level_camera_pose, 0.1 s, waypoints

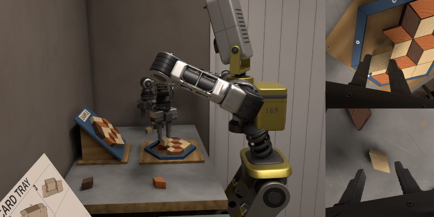R -89 472 1728, 1 100 0, 78 -1 -62, 54. L -4 448 1388, 0 100 0, 85 0 53, 32. Base. Camera 538, -1 23 97, 100 2 0
R478618682501600500578499438054 L499612597500600500585500553032 B500500500

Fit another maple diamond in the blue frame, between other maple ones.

R478618682500600500579500438054 L499613597500600500585500553029
